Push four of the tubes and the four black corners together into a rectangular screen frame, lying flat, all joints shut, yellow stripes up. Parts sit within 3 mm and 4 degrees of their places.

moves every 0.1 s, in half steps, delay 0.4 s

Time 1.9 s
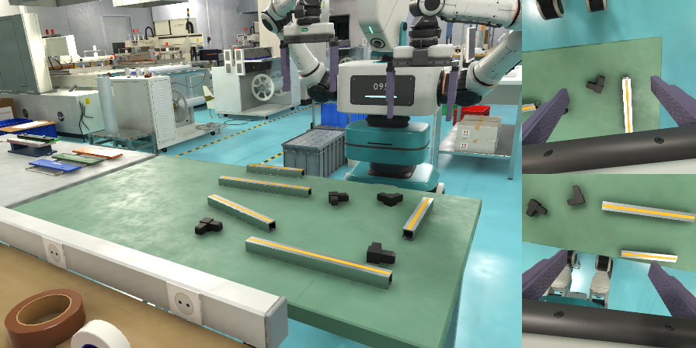C518 R533537538500600500413500550128e515483610 L598553504500600500587500450128e671499511

hold
R500494500 L500494500
R500480500e500482500 L500480500e500482500
R500464500e500464500 L500464500e500464500
R500454500e500456500 L500454500e500456500
R500452500e502458499 L500452500e498456501
R500456500e502460499 L500456500e498458501
R500466500e498462501 L500466500e502462499
R500482500e496470501 L500482500e503472497
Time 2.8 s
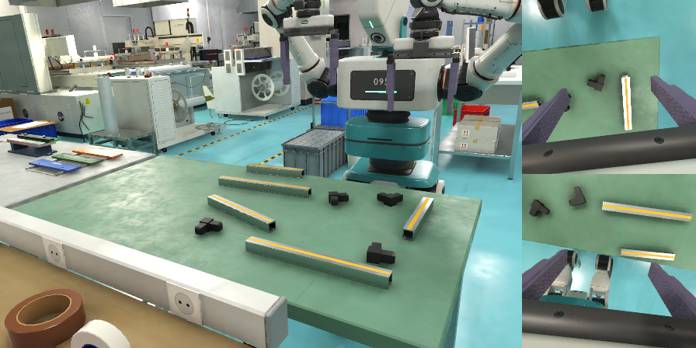C518 R533531538500600500413500550128e515479610 L598547504500600500587500450128e671495511

R500498500
hold
hold
hold
hold
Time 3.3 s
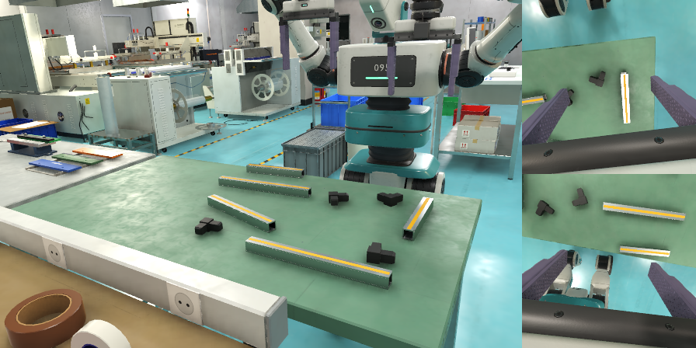C518 R533522538500600500413500550128e515468610 L598538504500600500587500450128e671485511

L500500500 B504500507
B514500523
L501502497 B526501540
B534502551
R502502493 B535502553
B530501546
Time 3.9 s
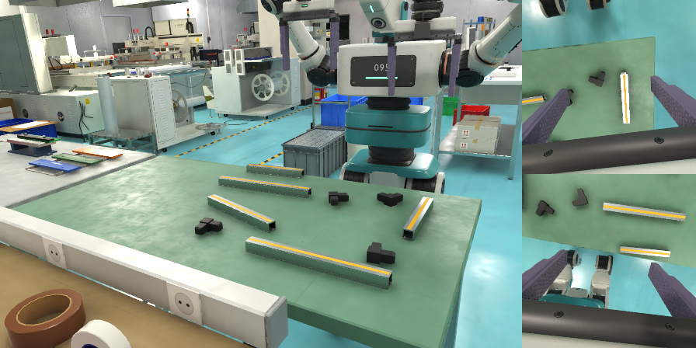C518 R534522538500600500413500549128e515468609 L598539504500600500587500451128e672485511

R501498504 B520500532
B509500513
R498498505 B506500492
R498498505 L499498503 B513500473
R496500500 L495500498 B525499458
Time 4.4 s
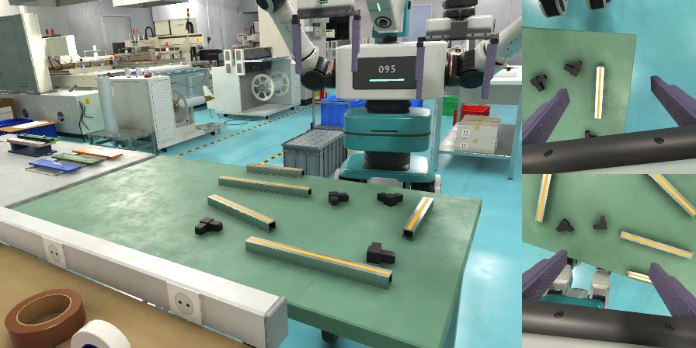C518 R542522507500600501405500532128e510468572 L612539486500600500595500468128e684485507

B534499446
B539498438
R498500501 L498500501 B541498436
B539498439
B534498446
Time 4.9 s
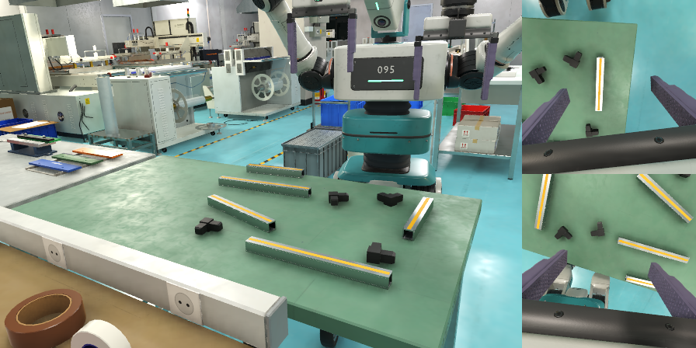C518 R532522505500600500408500539128e504468574 L600539478500600500592500461128e669485489

B526498458
L503498503 B516499474
B505500490
R506498500 L506498500
hold
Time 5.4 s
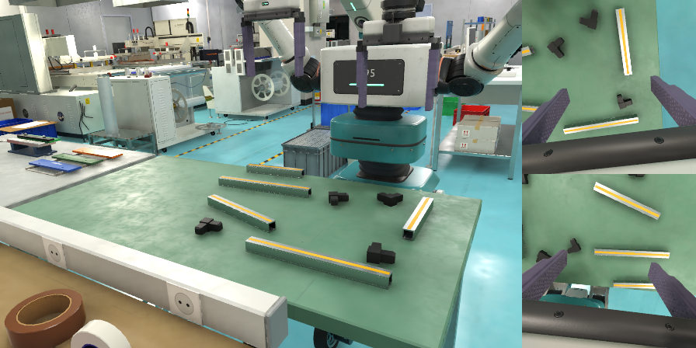C518 R504522505500600500419500559128e493468579 L564539463500600500581500441128e636485460

L500500500
hold
hold
hold
R499522509500512500460 L489516489500486500460
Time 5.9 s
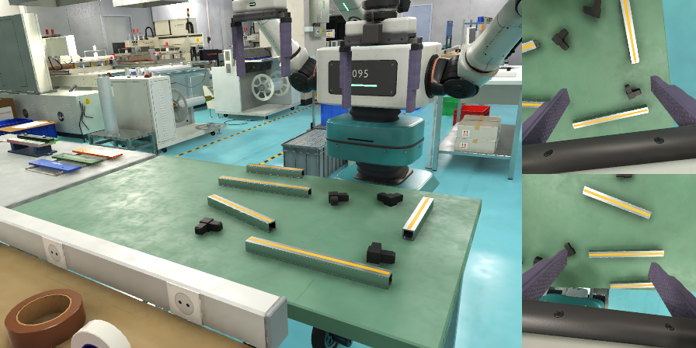C518 R501522506500600500421500562128e493468579 L560539463500600500579500438128e634485458

R496548517500526500460e478512519 L475536475500470500460
R494576528500542500460e460526529 L459560460500450500460
R493600537500556500460e451532534 L445578446500434500500
R493610542500562500460e449538535 L438586440500426500460
R493612542499562498461e454540531 L440586440498426501460
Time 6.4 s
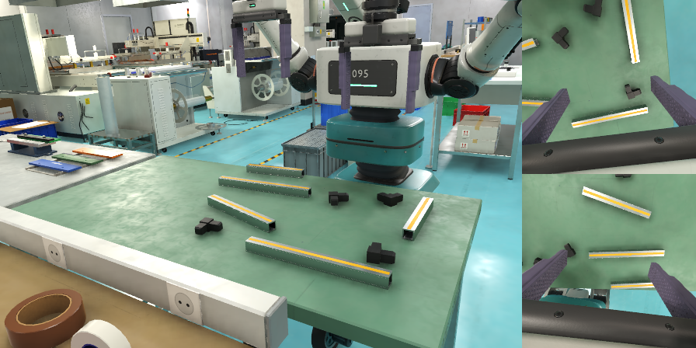C518 R501524506500600500424500565128e492468580 L559540462500600500581500442128e633485458

R493612542499562498500e457544527 L440586440498426501461
R495610543500562500500e457548521 L439586442499426503500
R493610542500562500500e455554517 L438586440499426503500
R493610542500564500500e456562515 L440586440498426501500
R493610542500564500500e455576516 L440586440498424501500
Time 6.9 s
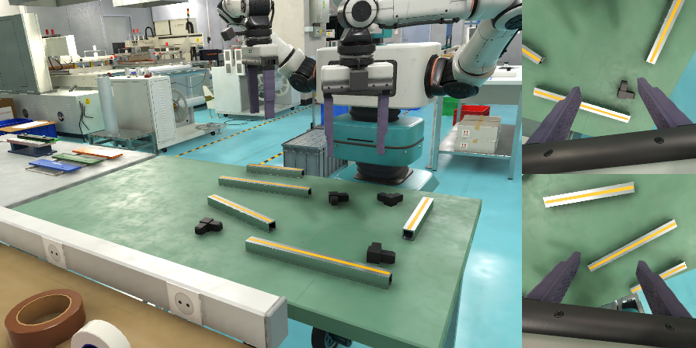C518 R499554517500600500471500596072e478480590 L543563446501600501600499506088e614493455

R494606539500560500500e457580517 L441582443496428501500
R496580529500546500500e470562512 L455562457496446501500
R497548520500528500500e482542509 L470540473499466503500
R499522509500514500500e490522508 L486518486499484503500
hold
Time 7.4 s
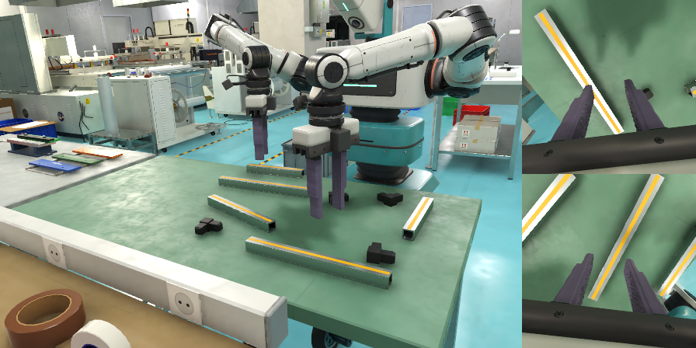C518 R497585529500600500530500595049e465498595 L526587430501600501571499571049e592509457

L499500498498500501500
R500498500
R500504500 L500504500
R499528503 L499528498
R500552504e490532491 L497554497e496540495
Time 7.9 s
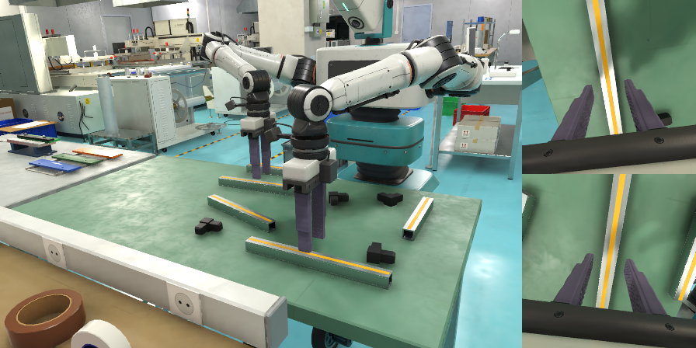C518 R497595533500600500548500588049e463504596 L521595425500600500553500585049e586516459

R500552500e487542490 L497554497
R500538500500500500460 L499538498500500500460
R500518500500500500460 L500516500500500500460
R500504500498500501460 L500506500500500500460
R500500500
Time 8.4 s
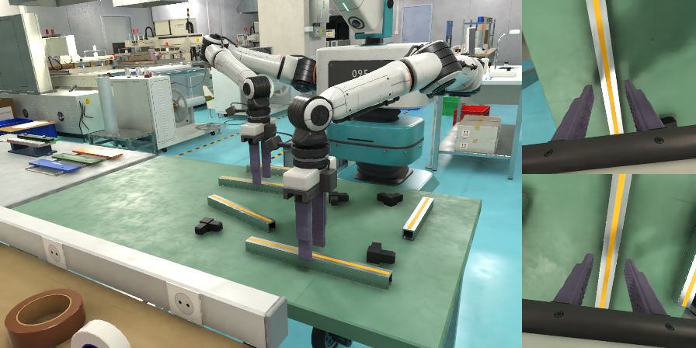C518 R497603533500600501548499588049e461510594 L520603424500600500553500585049e586522458

R500500500500500500461 L498500501498500501471
hold
R500494500 L500494500
R500466500 L500464500
R504436499 L499434503
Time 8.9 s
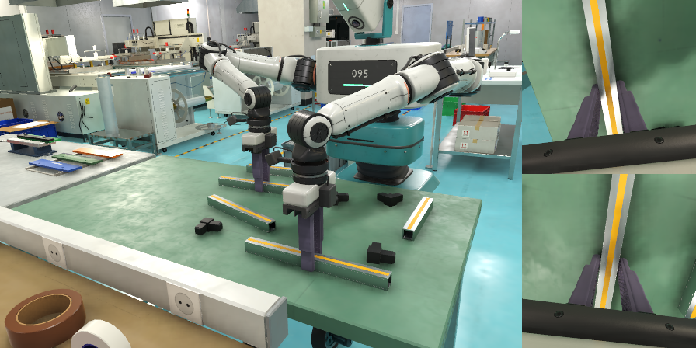C518 R497606533500600500548500588024e461512594 L520606424500600500553500585025e585523458

R524440495500504500500 L494438513500502500500
R548460486500508500500 L485462527502506499500
R579474471500514500500e520460426 L473480547502512499500
R606482463500518500500e532456395 L466486561500516500500
R620486462500518500500e544462382 L463488566500516500500
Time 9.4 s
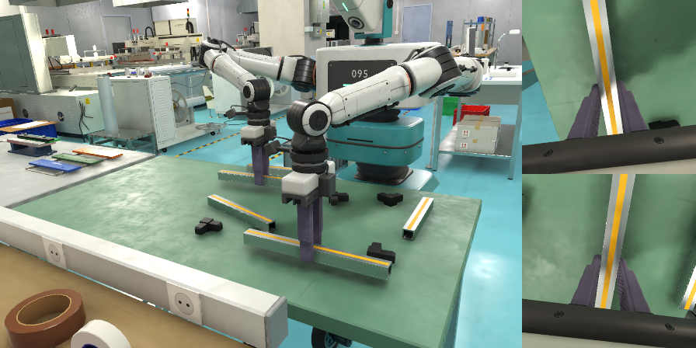C518 R497597533500600500548500588025e462508595 L520597425500600499553501585025e586517459

R622492461499520498500e556466384 L462494568501516502500
R620500460499520496500e568474388 L462498567501518502500
R620504460499520498500 L462502567500518500500
R621510459499520498500 L462506568500516500500
R616514461499518498500 L463510566500516500500
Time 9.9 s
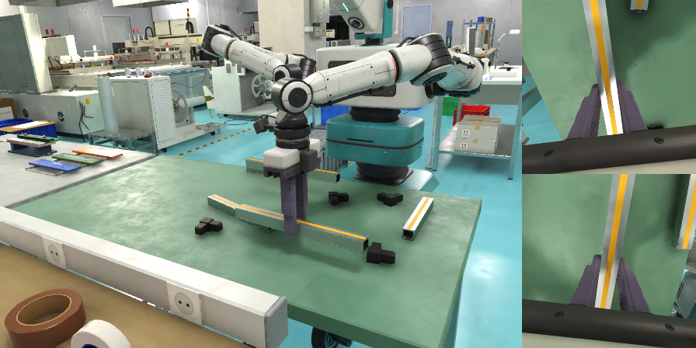C518 R524591524499600501561500579025e473497566 L512593440500600500564500577025e582514463

R589512470497514497500 L472508550501512502500
R557506480497510497500 L482504531501508502500
R526502490 L491500514
hold
hold
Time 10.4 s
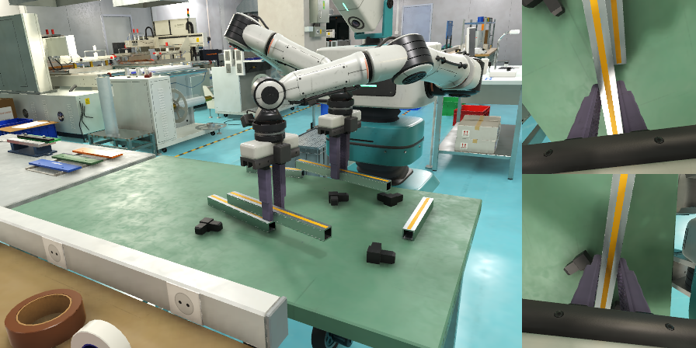C518 R556594514499600501575500567025e495495540 L501594458500600500575500566025e574515470

hold
B499500501
B496500510
B490500526
R502498499 L504498499 B483499543
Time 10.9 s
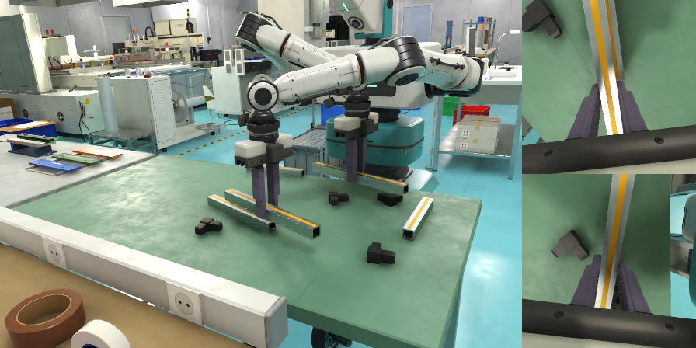C518 R561595512500600500577500564025e497496538 L500595461499600500577500564025e574515471

B478499555
R503498501 B476499561
L502498499 B476499562
B478499556
L500498500499500498500 B483499545
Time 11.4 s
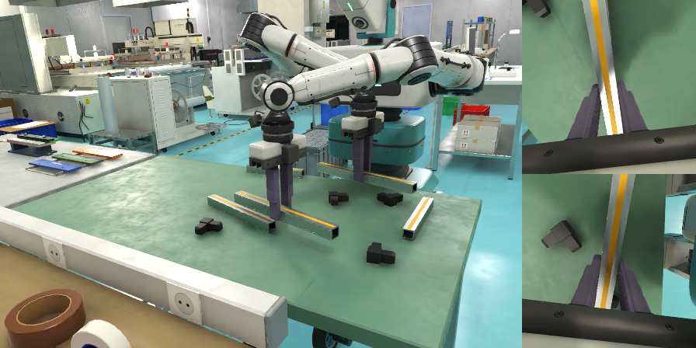C518 R569595513500600500570500571025e506496532 L514595456500600500570500571025e590515475

L496498501 B489499529
R497500499 B496499512
L496500501
hold
hold
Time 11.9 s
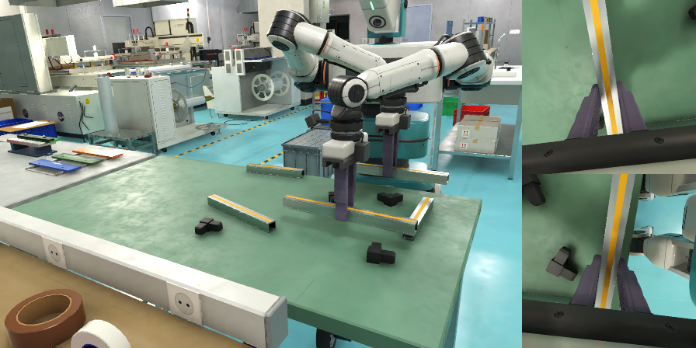C518 R587595519500600500555500584025e519496526 L544595453499600500555501584025e611515484

hold
R501528502 L501528502
R501556502 L501554502
R502552499 L503554501
R502536499500500500513 L502536499500500500513
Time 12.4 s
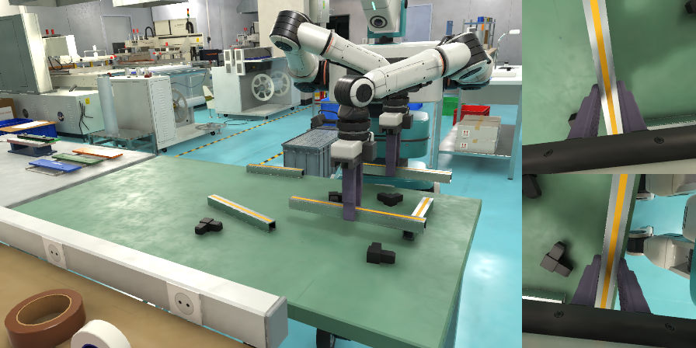C518 R588595520500600500553500585025e520496525 L546595453500600500553500585025e613515486

R500518500 L500518500
hold
hold
hold
hold
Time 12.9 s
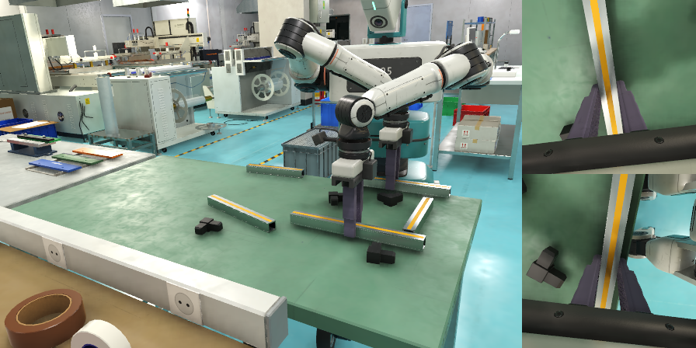C518 R588606520500600500553500585025e523502522 L546606453500600500553500585025e612521485

R500494500 L500494500
R500466500 L500466500
R496440501500502500500 L501438497500502500500
R481444495500514500500 L506444487499518498500
R462462485500530500538 L509466475496538495538
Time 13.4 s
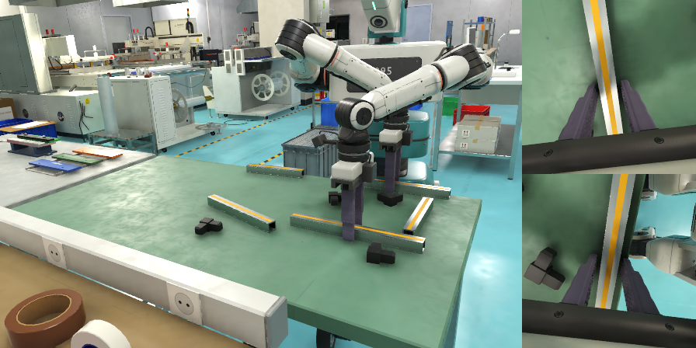C518 R588606520500600500553500585038e523502522 L546606453500600500553500585038e612521485

R436478473500550500500 L513482456493564492500
R414486467500566500500 L519488439487586490500
R406492462500572500500e433484543 L521494432486596491500
R406500462501574502500 L518498431484598493500
R406506462501574502500 L517504429484596498500
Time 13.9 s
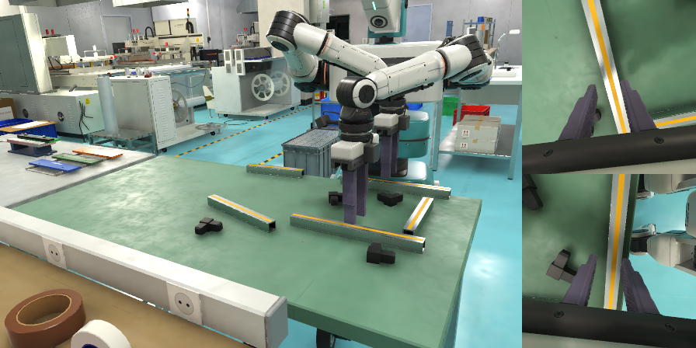C518 R584594519500600500563500578038e516496527 L547595450501600498565500576038e612516485

R409512465500570500500 L513506435483592500500
R431510471500554500500 L509506451487572501500
R456506481499534503500 L505502470492546501500
R479504491499514503500 L503502486496522501500
hold
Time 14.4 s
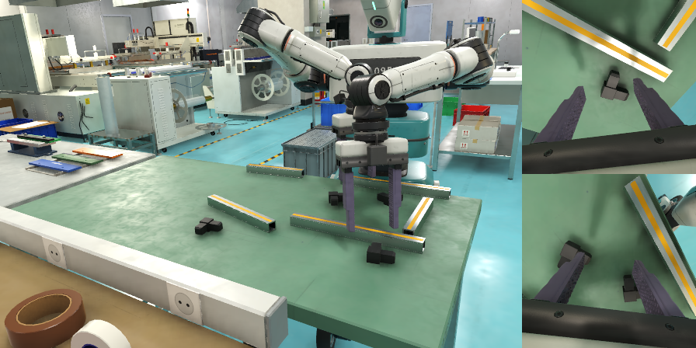C518 R556594508501600500599499514076e494494540 L553594430497598481599500489076e619518482

L500500500
R501500502500500500500
R501504502 L500504500
R503528501 L500528500498498501500e500504500
R503554503501498502500 L499554498
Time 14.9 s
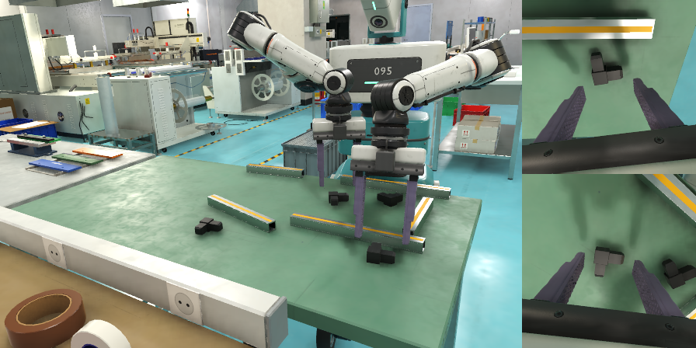C518 R548595504500600500600500492076e492494542 L554594424490597478591500459076e622519480

R503552501e515516477 L499552498500498500500
R502536499500500500460 L500538500500498500460
R500518500500500500460 L500518500500500500460
R498506501500500500460 L500506500500500500460
R500500500500500500460
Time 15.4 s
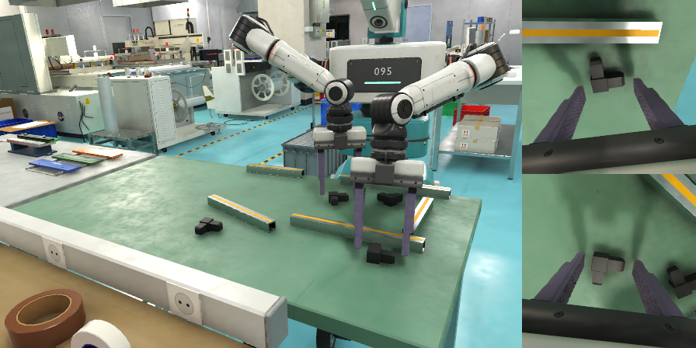C518 R548604505499600500600501492076e494497539 L554603424491597478592500461076e621522480

R500500500500500500460
R500500500498500501490 L500498500500500500460
R500494500498500501490 L500494500500500500490
R500464500500500500490 L500464500500500500490
R497438499502498499500 L503436501500498500490
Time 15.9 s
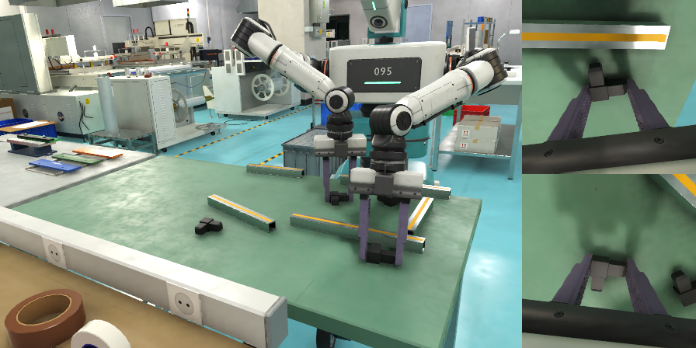C518 R548606505500600501600501492051e494499538 L554606424491597477592500461051e621524480

R482444492500486500500 L516444502500482500500
R462464479500472500500 L534468504500462500500
R433482462500452500500 L560486505500436500500
R413492452500434500500 L581494509502416499500
R405500449500428500500 L589502513502406499500
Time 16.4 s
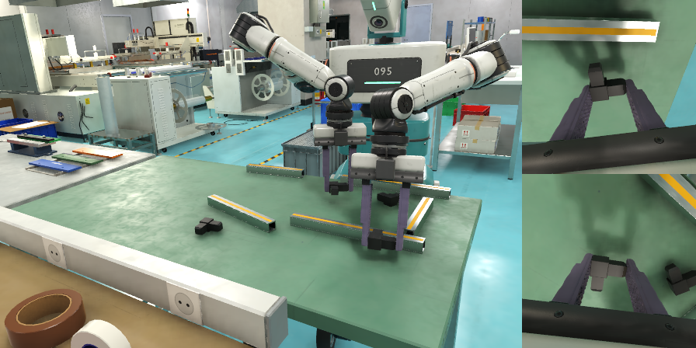C518 R547597504499600500600501494051e493495541 L554596424491597477593500464051e622520480

R402506446501426502500e472532515 L589508513500402500500e523476499
R401516444499424503500e478532509 L587514513500402500500
R407520448498428501500e482534503 L583516515503408501500e531506490
R429518461498446501500 L563514512502430499500e528516489
R455512477499464503500 L540510508500456500500
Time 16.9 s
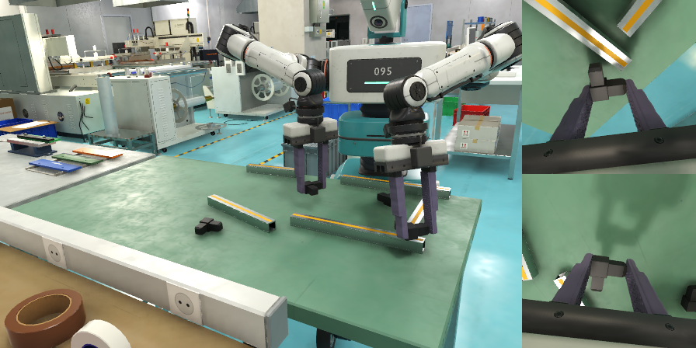C518 R523594491500600500585500553051e481503549 L576594426511597477590500543051e632510479

R479504489499482503500 L517504504500478500500
hold
L500500500
R502500499
R502504499 L500504500
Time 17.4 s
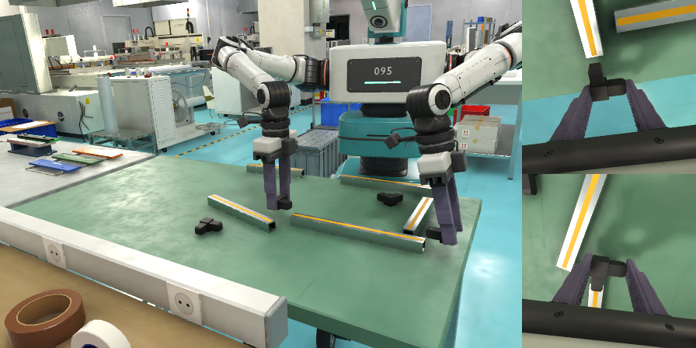C518 R506598483500600500554500584051e478509549 L591597429520597487553500585051e638511477

R503520501 L500522500
R503538501502498499500 L500538500500502500500
R503538501 L500536500
R502526499 L498526501
R505512496 L493514505
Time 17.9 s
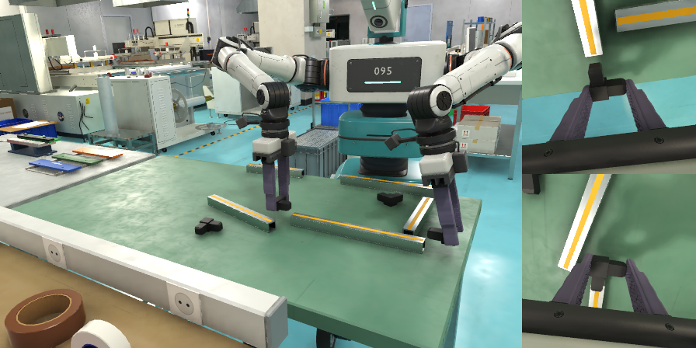C518 R506599482500600499554501584051e478509549 L591598429520597487553500585051e637511477

R510504492 L488504507
R517500489 L483500511
R521500488 L479500512
R526500485 L474500516
R531500481 L467500519501502502500
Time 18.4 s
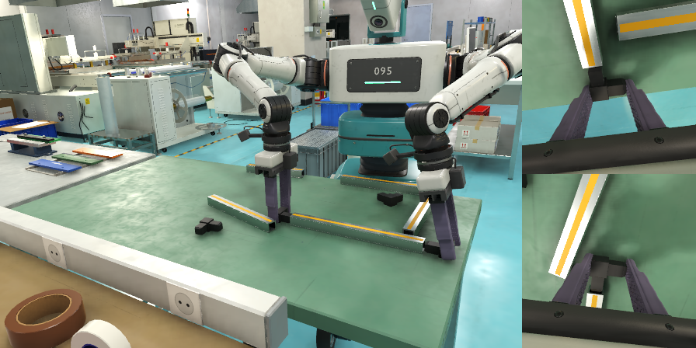C518 R508606482500600501553500585051e479513547 L590606430521597487553500585051e636515476

R535500480495496493500 L464500523504504505500
R535500480494494490500 L464500523506506510500
R528500485 L471500520
R523498489495496493500 L476500516
hold
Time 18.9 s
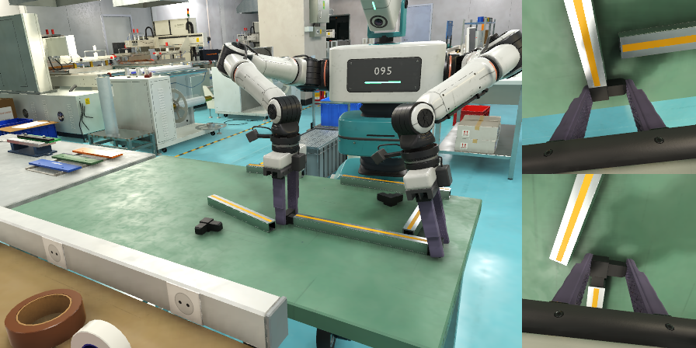C518 R513606478500600500553500585051e482514542 L585606433521597487553500585051e632516477

hold
R513498495497498497500 L487500510503504503500
R506500500500500500510 L497500503500502500510
R502500499500500500509 L501500502500500500509
R502500499500500500500
L498500501
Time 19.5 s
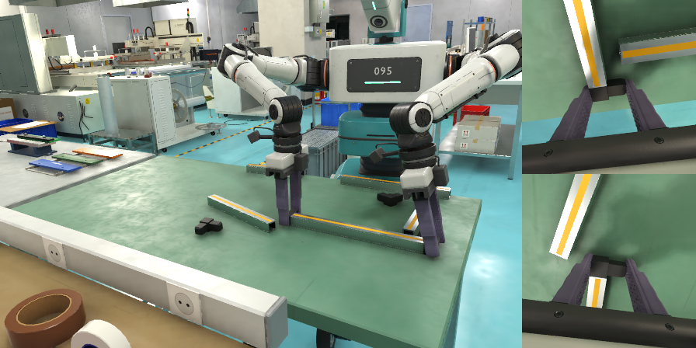C518 R514606478500600500553500585051e482514542 L584606433520597487554500584051e632516477

hold
hold
R500494500 L502494499
R500464500 L502466499
R498436501e501466513 L500438504500498500500
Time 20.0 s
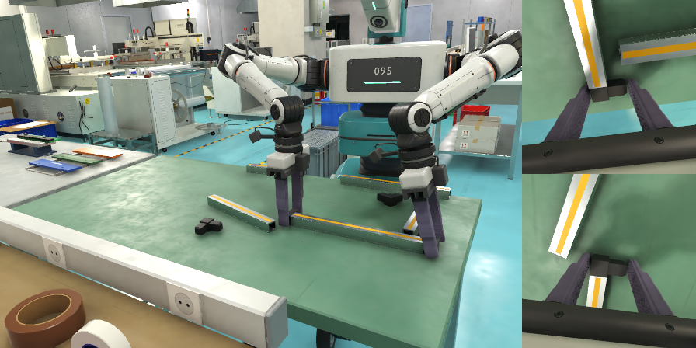C518 R514606478500600500553500585060e483514541 L584606433521597487553500584060e632516477

R482442498501500504500 L499442524501490502500
R459464494505498509516 L495462549503478503516
R431478488510496515500 L491478581505460507500e519460510
R406484485512496521500 L488484608504446511500
R397486484512494521500 L489490620503440514500
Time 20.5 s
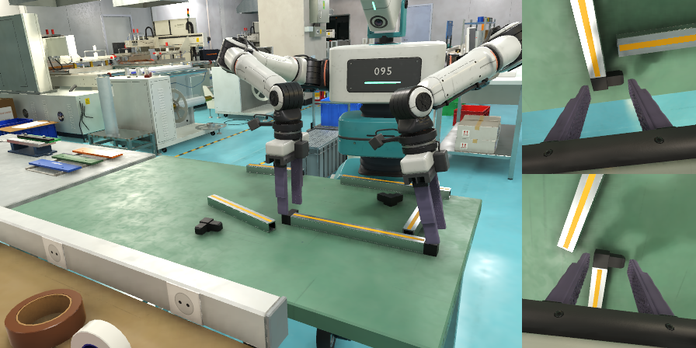C518 R512596478499600500553501585060e483509543 L584595436520597487551501586060e634510478

R399492484513494523500 L488496623503440514500
R397500484511494523500 L487502621502440512500
R399502484511494523500 L486506619501440513500e513462516
R397506482511494523500 L484512620499440513500e504458520
R403510482509494524500e528542468 L486516613499442513500e492462523
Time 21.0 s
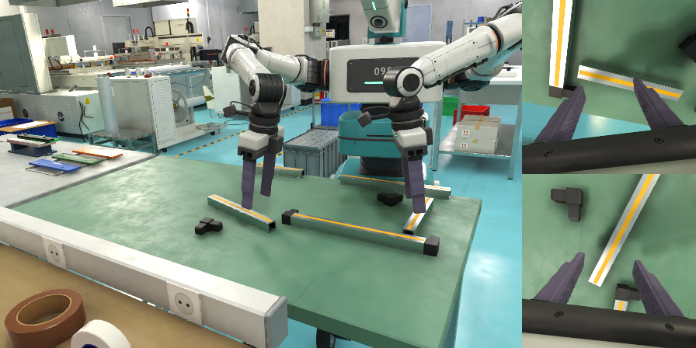C518 R491591474484598510549499587076e486509540 L582591461514599497510501599076e640501480

R427510488507496519500 L490516585499456509500
R453508490505498513500 L493510554498472507500
R476504494 L497504525500486504500
R495502498 L500502506
L501502502502500499500
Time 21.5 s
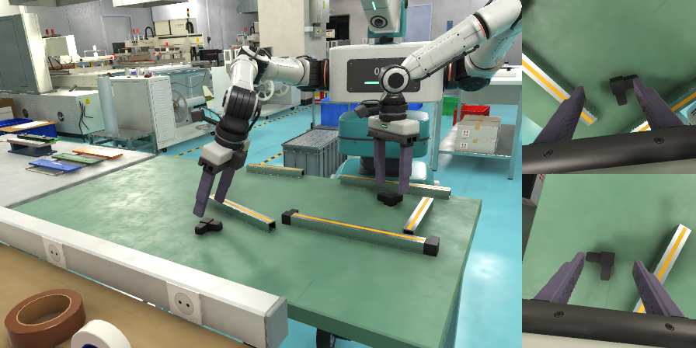C518 R462593470463591520545499589076e494518530 L578594494502600500454501589076e641489486

hold
hold
hold
L497500499
hold
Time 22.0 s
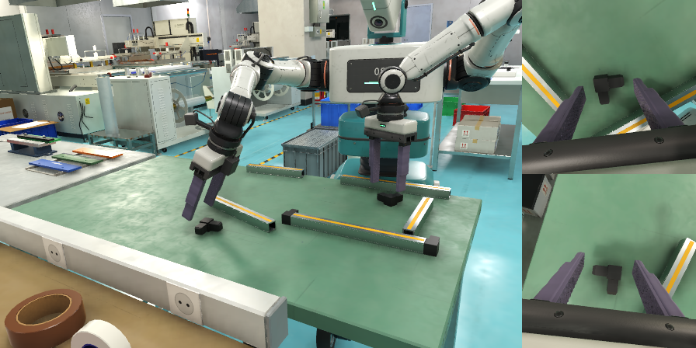C518 R459594469460589521545500589076e495520529 L578595498500600500448500585076e641487487

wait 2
R500530500 L501528497
R500556500 L502554495
R500556500 L500554496
R500538500498500501460 L499536498498500501460
R500518500498500501460 L500518500498500501460
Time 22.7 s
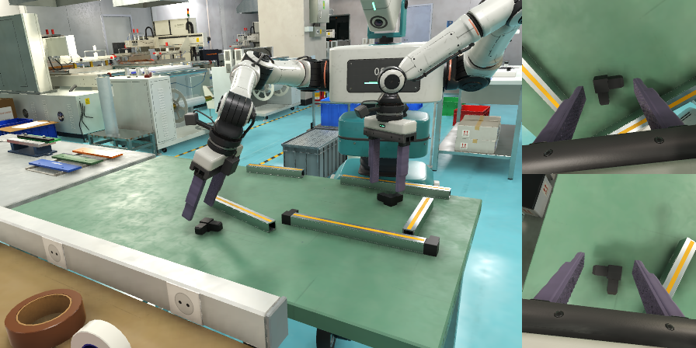C518 R459594469459589520545500589076e495521529 L577596497500600500448500586076e639489486

R500504500500500500460 L500504500500500500460
L500500500501500502460
R502500499500500500460 L500500500500500500490
R500500500500500500490 L500500500500500500490
R500494500500498500490 L500494500500500500490
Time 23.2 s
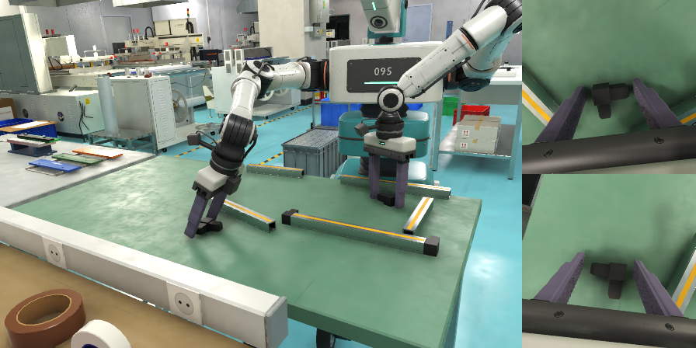C518 R459605469459589520545500589073e496526528 L578606497500600500448501586053e636493485

R500466500500500500490 L502466499
R503436503 L502438499500498500500
R518442519 L511444500500488500500
R537466535 L523466499500474500500
R557484553502502499500 L535484495500458500500
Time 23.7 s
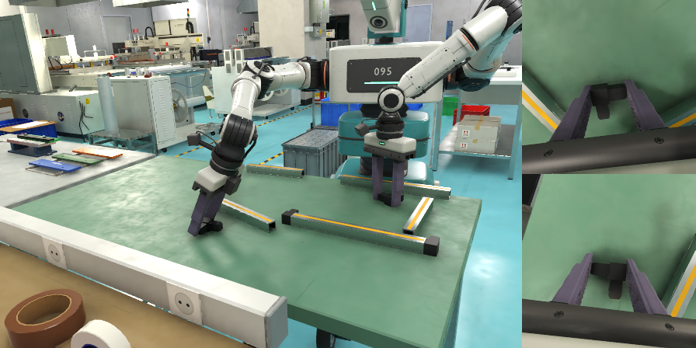C518 R459604469459589520544500590051e495524529 L578605497500600500448500585051e638491485

R576490569502504499500 L547492494502446499500e532472515
R587494580 L554494494502440499500e535470518
R594496586501504497500 L555496493499436498500e543480516
R596498587501506497500 L558498495499434498500e556502502
R596498587 L557498493499434498500e570522488
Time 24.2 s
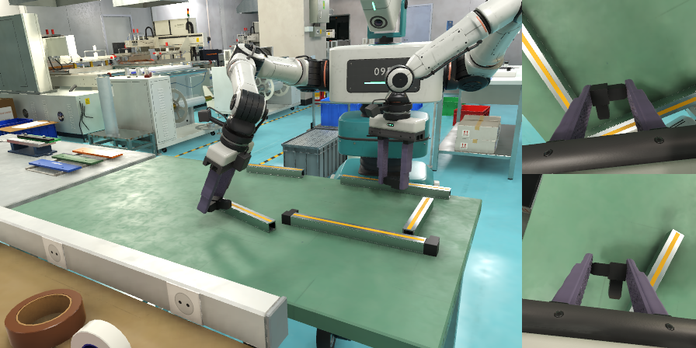C518 R469593478459589520545501589051e487511538 L584594496500600500428500570051e647484489

R597500589502504499500 L559500492499434498500e578534485
R597504589504506499500 L557504493500432500500e579542488
R596506587 L557506493500432500500e581548492
R598508586502504499500 L558508495499434498500e580556495
R599512588502504499500e530488473 L558510495499434498500e579562499
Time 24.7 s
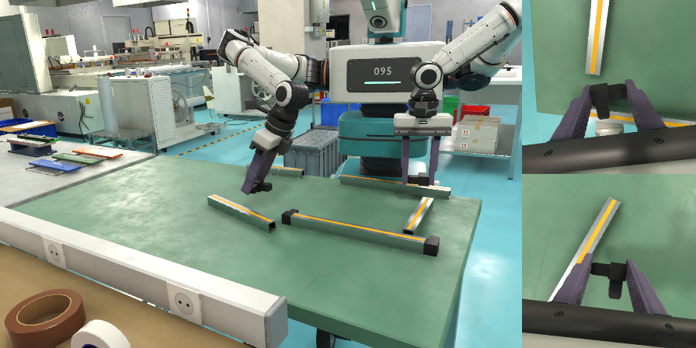C518 R493592499459589520547501588051e483504545 L598593494500600500402500521051e660484489

R599512588501506497500e540490465 L557510493500432500500e579560510
R598514586e550496457 L557512493500432500500e576560518
R596518587504504499500e562502450 L558514495501434497500e566550521
R580514572504504499500 L545512495501446497500e547528522
R555510547 L531508497499464498500e533520517
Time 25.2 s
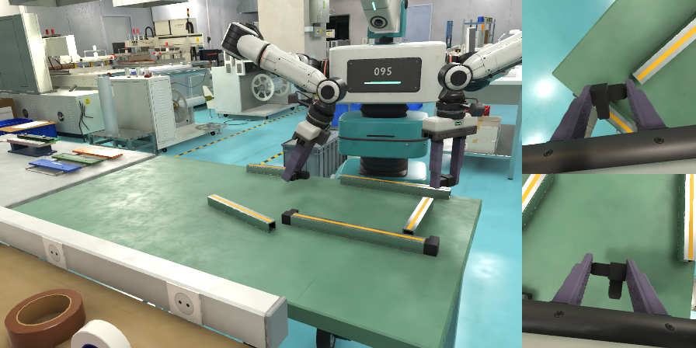C518 R519593524460589522550501587051e488500542 L614595492500600500410500457051e684498488

R529506525501502497500 L514502499499482498500e518514508
R513504510 L504500500
L499500498500500500500
hold
hold
